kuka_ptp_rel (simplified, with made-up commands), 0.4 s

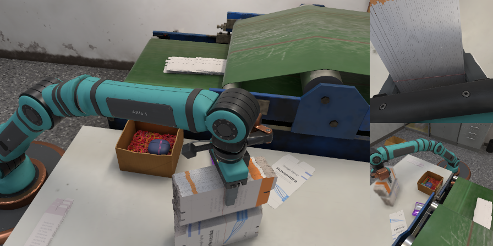R joints 10 41 38 0 101 -42, 1001 -168 132, 0 1 -100, -53 85 1, 65. Camera 1045 -628 732, -22 72 -66, 96 28 -1

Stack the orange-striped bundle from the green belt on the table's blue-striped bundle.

PTP_REL {A1 0.10, A2 -0.91, A3 2.64, A4 0.00, A5 -1.72, A6 -0.11}
GRIP(57.4)
